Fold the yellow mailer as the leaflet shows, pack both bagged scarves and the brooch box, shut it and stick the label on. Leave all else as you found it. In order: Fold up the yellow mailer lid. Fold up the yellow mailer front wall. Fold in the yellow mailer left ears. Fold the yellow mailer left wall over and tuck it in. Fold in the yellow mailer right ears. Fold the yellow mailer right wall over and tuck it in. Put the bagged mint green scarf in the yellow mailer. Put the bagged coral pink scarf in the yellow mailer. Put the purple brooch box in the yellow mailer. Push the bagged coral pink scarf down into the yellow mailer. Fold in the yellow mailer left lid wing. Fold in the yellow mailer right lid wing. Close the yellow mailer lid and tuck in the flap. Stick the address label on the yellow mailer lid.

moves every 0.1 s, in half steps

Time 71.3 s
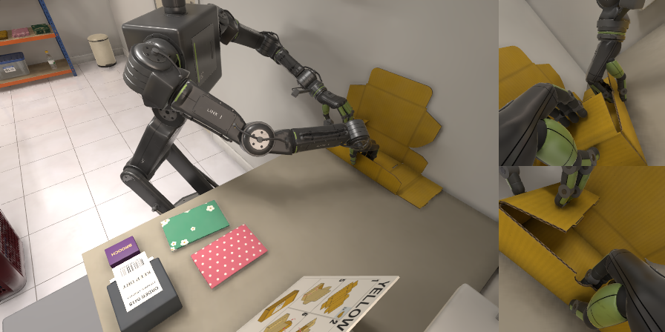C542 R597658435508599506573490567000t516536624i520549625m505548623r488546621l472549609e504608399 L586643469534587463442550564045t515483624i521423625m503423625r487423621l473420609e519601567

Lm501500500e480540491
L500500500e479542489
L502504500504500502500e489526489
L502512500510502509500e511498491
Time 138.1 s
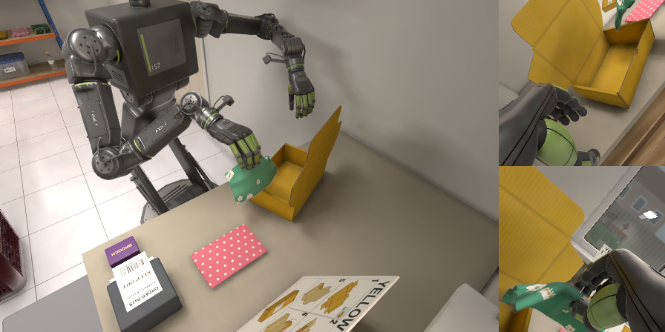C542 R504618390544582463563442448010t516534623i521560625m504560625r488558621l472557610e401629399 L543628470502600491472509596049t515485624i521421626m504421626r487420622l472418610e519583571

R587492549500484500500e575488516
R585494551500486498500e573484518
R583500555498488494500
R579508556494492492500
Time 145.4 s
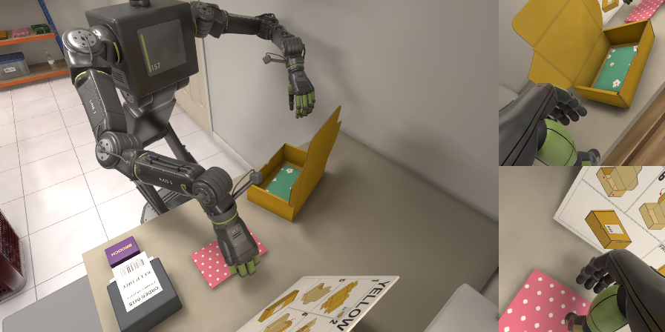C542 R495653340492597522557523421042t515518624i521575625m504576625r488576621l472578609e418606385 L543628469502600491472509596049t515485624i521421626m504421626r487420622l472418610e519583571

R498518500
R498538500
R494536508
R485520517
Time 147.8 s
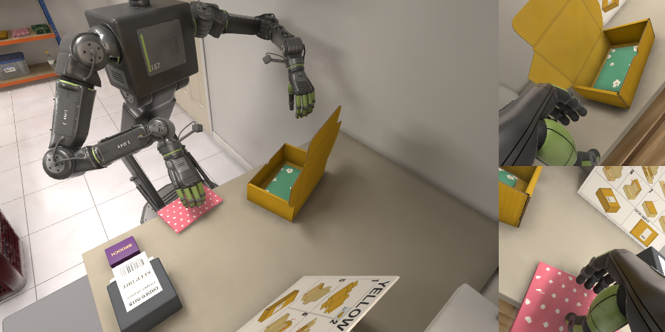C542 R457656392509599491558487419042t515518624i521575625m504576625r488576621l472578609e367628398 L543628469502600491472509596049t515485624i521421626m504421626r487420622l472418610e519583571

R461510546453500473500e431510546
R464516536455502472500e433506546
R467520526456502470500
R469522520454500469500
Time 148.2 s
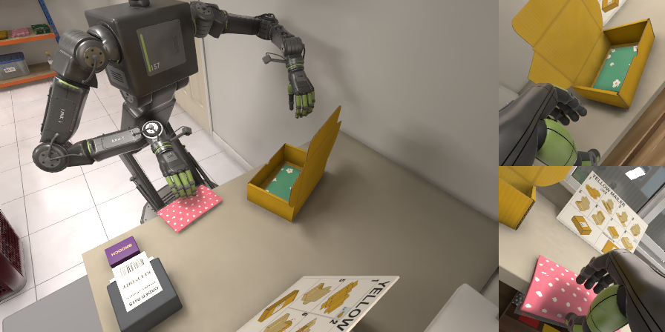C542 R451659399529586459550450429042t515518624i521575625m504576625r488576621l472578609e353629408 L543628470502600491472509596049t515485624i521421626m504421626r487420622l472418610e519583571

R477524515455498472500
R485524511459498472500
R489520509465500474500
R496518506469500478500e509512515
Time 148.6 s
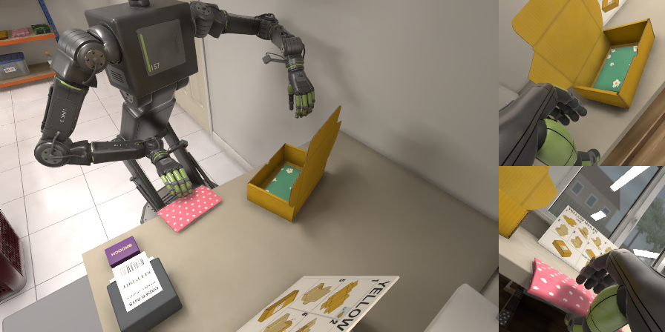C542 R448663401545564437537423448042t515518624i521575625m504576625r488576621l472578609e348631416 L543628470502600491472509596049t515485624i521421626m504421626r487420622l472418610e519583571

R507512490481500487500
R515506477490500493500
R511502481
hold
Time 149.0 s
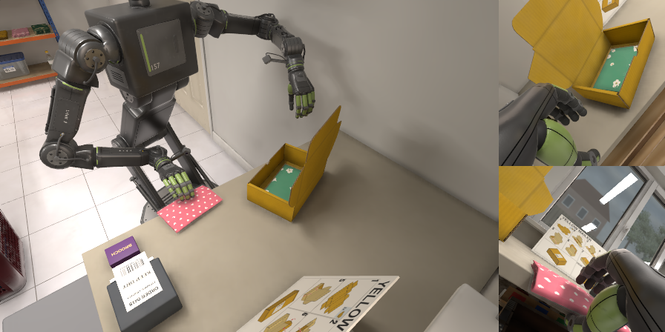C542 R451664397548557433533418454042t515518624i521575625m504576625r488576621l472578609e351632415 L543628469502600491472509596049t515485624i521421626m504421626r487420622l472418610e519583571

hold
hold
hold
hold
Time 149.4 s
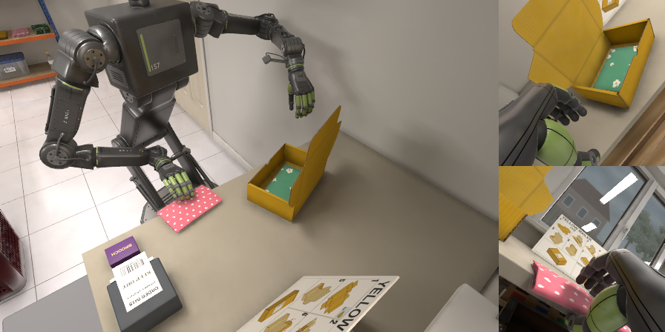C542 R451664397548557433533418454042t515518624i521575625m504576625r488576621l472578609e351632415 L543628470502600491472509596049t515485624i521421626m504421626r487420622l472418610e519583571

R498502500
hold
R498500500
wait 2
R498496500t500505500i500495500m500496500r500495500l500494500
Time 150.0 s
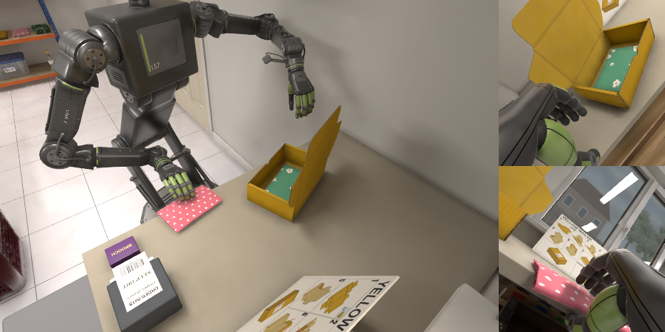C542 R450664397548557433534418454042t515518624i521575625m504576625r488575621l472578609e351632415 L543628470502600491472509596049t515485624i521421626m504421626r487420622l472418610e519583571

hold
R500496500i500495500m500496500r500495500l500494500
R500496500t500504500i500495500m500496500r500495500l500494500
R500494500t500504500i500495500m500496500r500495500l500495500
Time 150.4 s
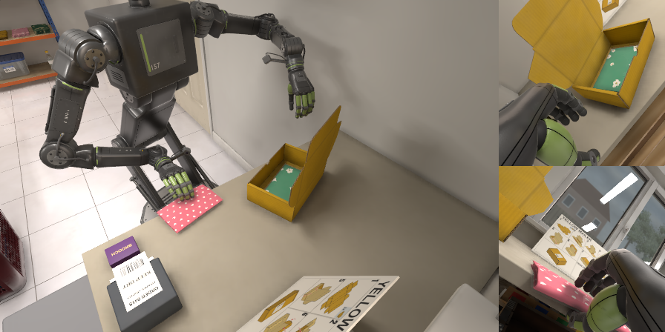C542 R451664397548557433534418454030t515524624i521568625m504570625r488568622l472569609e351632415 L543628470502600491472509596049t515485624i521421626m504421626r487420622l472418610e519583571

Rt500504500i500495500m500496500r500495500l500495500
Rt500504500i500495500m500496500r500495500l500495500
R498496498t500504500i500495500m500496500r500495500l500495500
Rt500504500i500495500m500496500r500495500l500495500
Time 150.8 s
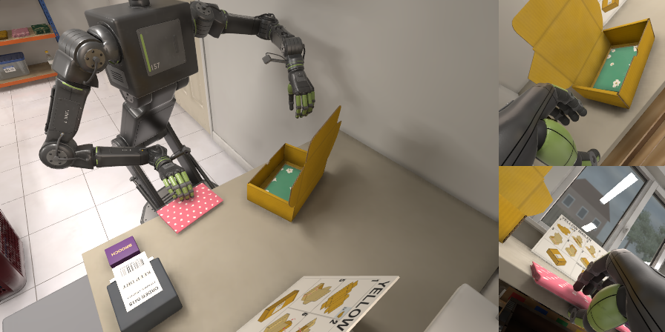C542 R451663397548557433534418454020t515528624i521562626m504565625r488562622l472563609e351632415 L543628470502600491472509596049t515485624i521421626m504421626r487420622l472418610e519583571

Rt500505500i500494500m500496500r500495500l500496500
Rt500505500i500494500m500496500r500495500l500495500
R500496500t500505500i500499500m500496500r500495500l500495500
R500488500502500500500t500499500m500496500r500499500l500495500
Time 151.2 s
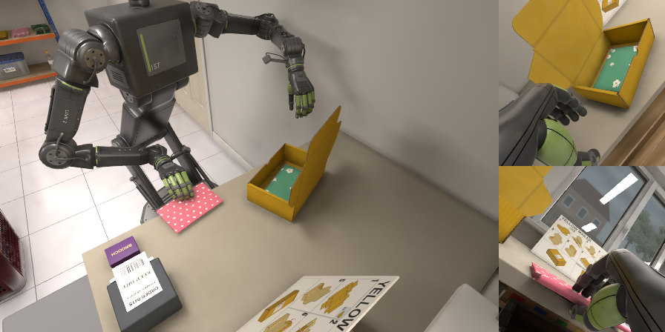C542 R451662397547557433534418454013t515531625i521559626m504560625r488558622l472557609e351632415 L543628470502600491472509596049t515485624i521421626m504421626r487420622l472418610e519583571

R502480496504500502500m500496500l500495500
R509466484508500504500m500495500r500501499
R518452471512500507500m500495500r500501500
R524440463512500509500m500495500
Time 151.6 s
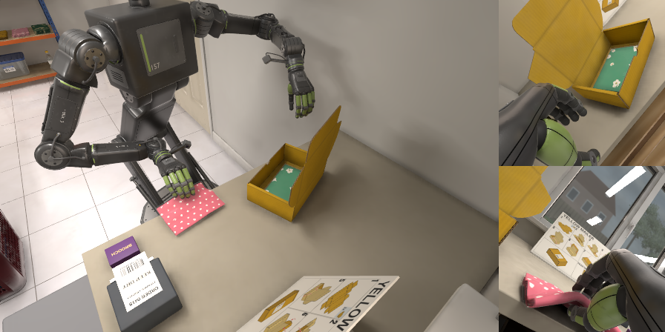C542 R454655393545564437537423448013t515529625i521559626m504555625r488558622l472553609e351631412 L543628470502600491472509596049t515485624i521421626m504421626r487420622l472418610e519583571

R528432457513500511500m500495500e518488461
R531426454513500511500t501508498i500496499m500500499r500499500e528488455
R535420450514500509500t501514496i499493498m500500498e537488454
R537416450514500509500t501518495i499492497m500498498r500498499e547488452
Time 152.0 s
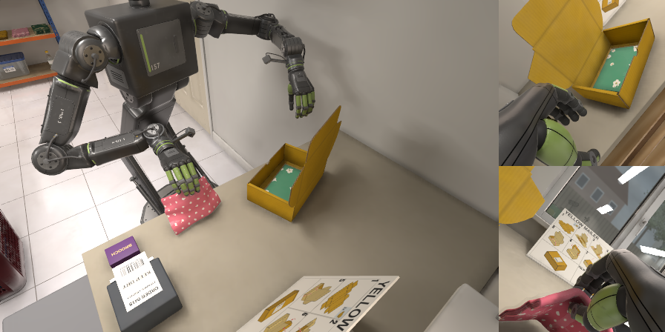C542 R461639383540573444543432441008t515533624i521557625m504555625r488557622l472553609e356628403 L543628469502600491472509596049t515485624i521421626m504421626r487420622l472418610e519583571

R539416452514500509500t500514496m500495497e559486451
R550422463514496509500i500492497
R561430477514492509500m501494497
R574444498510490507500
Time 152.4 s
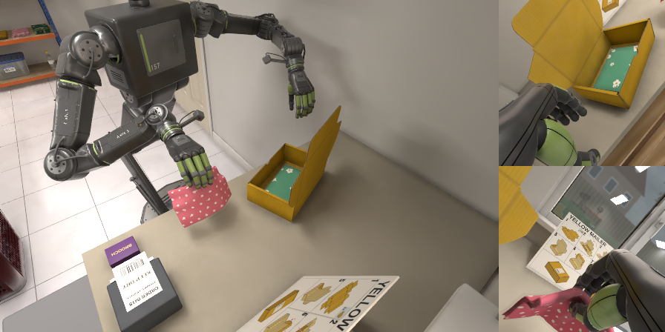C542 R473623376536581453549441436008t515533624i521557625m504555625r488556621l472553609e372626394 L543628469502600491472509596049t515485624i521421626m504421626r487420622l472418610e519583571

R585460519506486504500
R588476537502484502500e590502501
R586486543500482500500e580500506
R584490545500482498500e573500512
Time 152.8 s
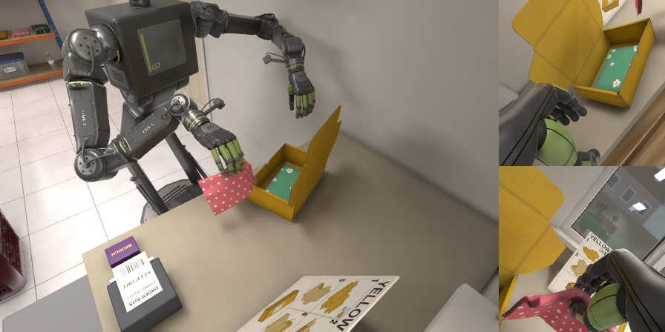C542 R493619384540582459558443442008t515533624i521557625m504555625r488556621l472553609e392626393 L543628469502600491472509596049t515485624i521421626m504421626r487420622l472418610e519583571

R584492547500482498500e573498516
R586490547500482500500e573494516
R584492547500482500500e571490518
R582494546498484498500e565490522
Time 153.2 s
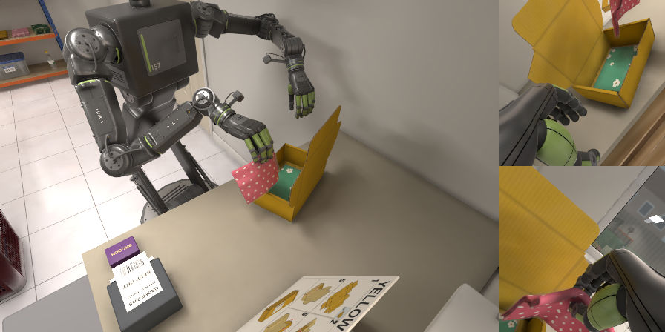C542 R513618394545582465565443451008t515533624i521557625m504555625r488556621l472553609e409625397 L543628470502600491472509596049t515485624i521421626m504421626r487420622l472418610e519583571

R581498550498486496500e563492527
R577504556496490494500e560496537
R573510558495494490500e556500545
R563512555495498490500e548500545
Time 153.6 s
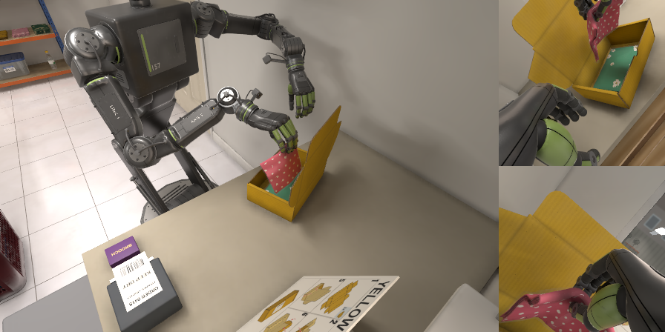C542 R531619406551579465565438457008t515533624i521557625m504555625r488556621l472553609e422624405 L543628470502600491472509596049t515485624i521421626m504421626r487420622l472418610e519583571

R548510545496498492500
R525506525
R504500508498500498500
hold
